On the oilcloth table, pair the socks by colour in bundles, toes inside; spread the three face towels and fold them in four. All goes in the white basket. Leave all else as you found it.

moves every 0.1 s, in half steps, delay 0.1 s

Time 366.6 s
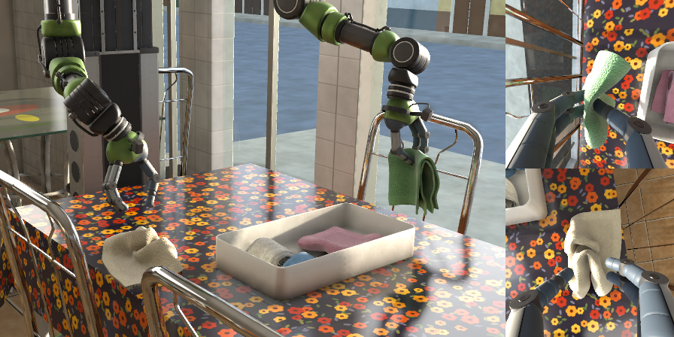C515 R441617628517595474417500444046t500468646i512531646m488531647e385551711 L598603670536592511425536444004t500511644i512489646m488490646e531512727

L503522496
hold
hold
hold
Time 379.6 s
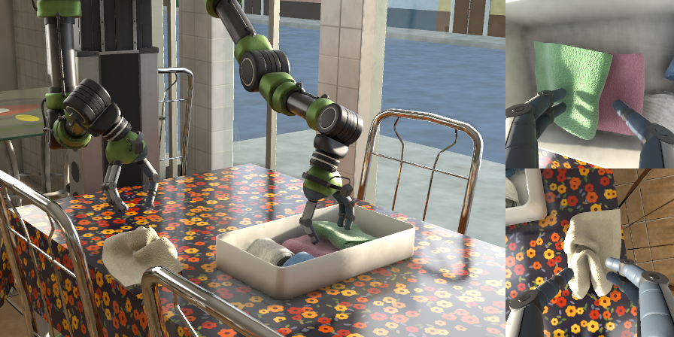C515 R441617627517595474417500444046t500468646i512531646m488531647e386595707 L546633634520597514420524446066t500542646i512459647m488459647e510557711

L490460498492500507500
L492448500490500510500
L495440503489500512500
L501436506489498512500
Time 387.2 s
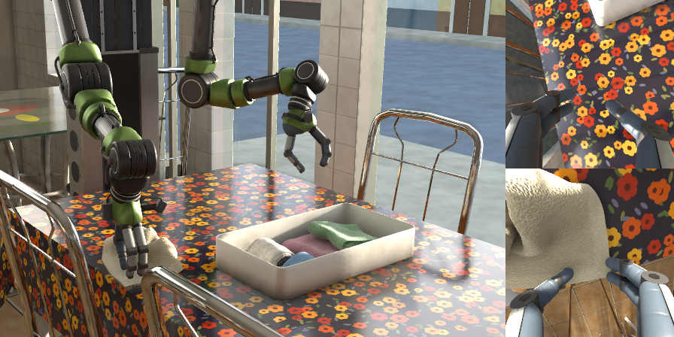C515 R443641597506599490548488413046t500468646i512531646m488531647e410559661 L543620724531590468407523472046t500532645i512469647m488469647e465581782

hold
R499500504504498503500
hold
hold
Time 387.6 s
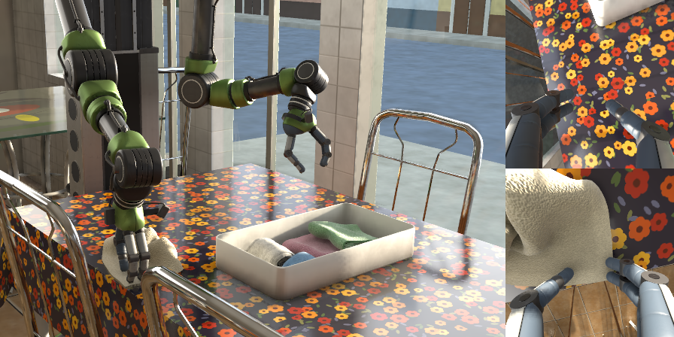C515 R443643597502600497550496414046t500468646i512531646m488531647e414551654 L543620724531590468407523472046t500532645i512469647m488469647e465581782

hold
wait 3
R497498504
hold
R497496504
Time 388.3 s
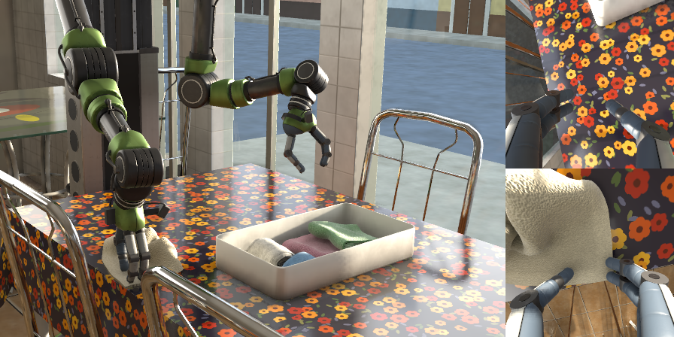C515 R443643597502600497550497414046t500468646i512531646m488531647e415551654 L543620724531590468407523472046t500532645i512469647m488469647e465581782

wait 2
R499498504
hold
R499500504
hold
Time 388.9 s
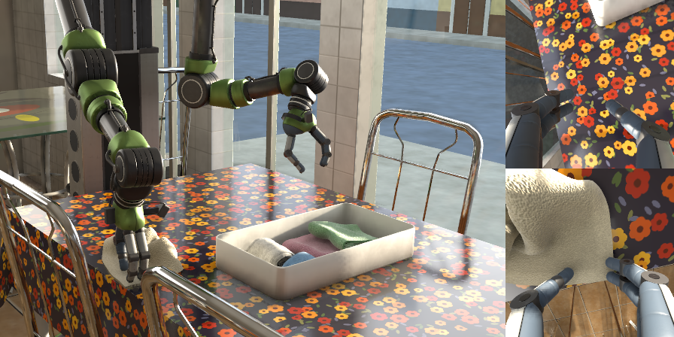C515 R442642597502600497550497414046t500468646i512531646m488531647e414552654 L543620724531590468407523472046t500532645i512469647m488469647e465581782

R498502502
R498504502
R498504502
R500504502
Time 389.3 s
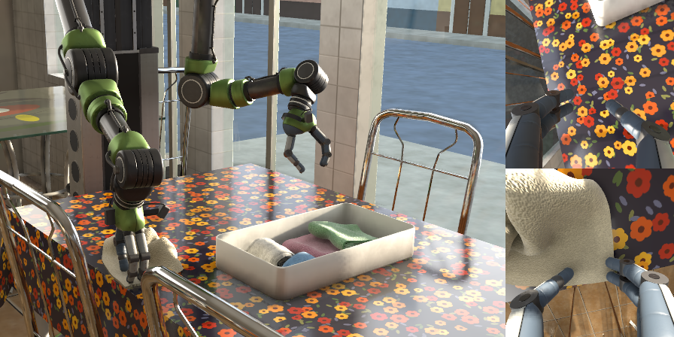C515 R442643597501600497550497414046t500468646i512531646m488531647e414551654 L543620724531590468407523472046t500532645i512469647m488469647e465581782

hold
hold
hold
hold
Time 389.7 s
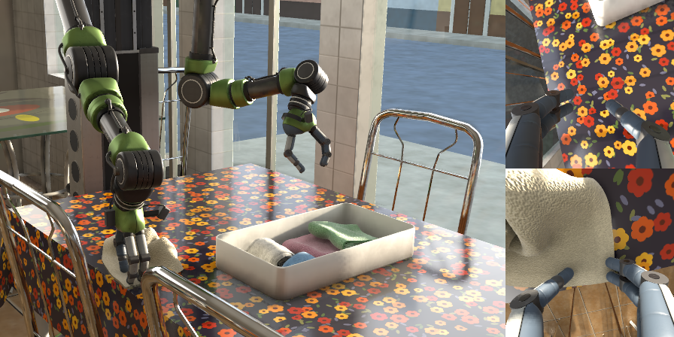C515 R442644597501600497550497414046t500468646i512531646m488531646e415550653 L543620725531590468407523472046t500532645i512469647m488469647e465581782

R500502502
R500504502
Ri500501500
Ri500501501
Rt500501499
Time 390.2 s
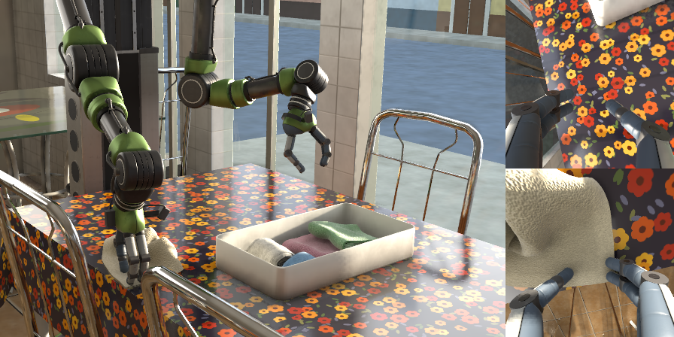C515 R442644597501600497550497414046t500468646i512531646m488531646e415549652 L543620725531590468407523472046t500532645i512469647m488469647e465581782

R498504502
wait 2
Rt500500501
hold
Rm500500501
R497504504t500504500i500496500m500496500
R497504505t500505500i500495500m500495500
R496506509i500495500m500495500
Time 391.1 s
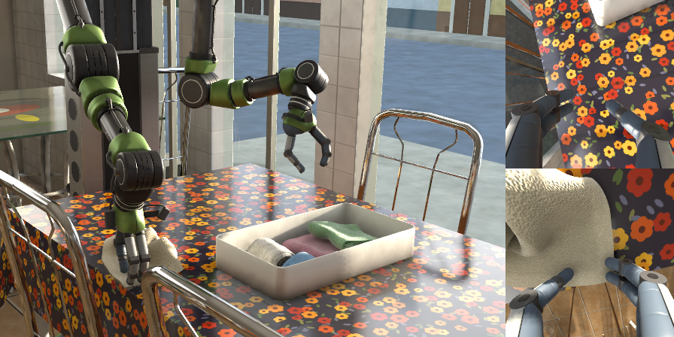C515 R442644597501600497550497414044t500469645i512529647m488529647e415549652 L543620725531590468407523472046t500532645i512469647m488469647e465581782

R494506511t500505500i500495500m500495500
R494504511t500505500i500495500m500495500
R494506511i500495500m500495500
R494506511t500504500i500495500m500495500
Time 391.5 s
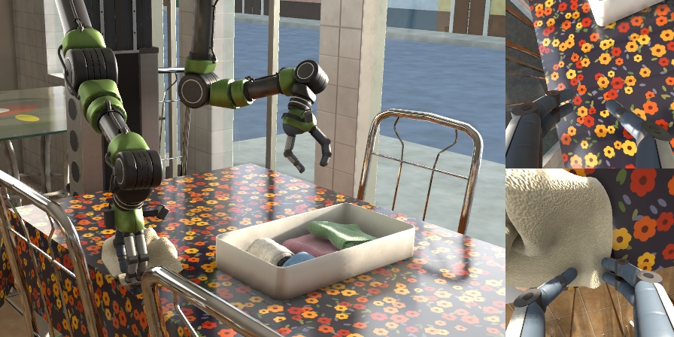C515 R442644598501600497550497414033t500474645i512524647m488524647e414551654 L543620725531590468407523472046t500532645i512469647m488469647e465581782

R494506511t500504500i500495500m500495500
R494506511t500504500i500495500m500495500
R494506511t500504500i500495500m500495500
R494506511t500504501i500495500m500495500
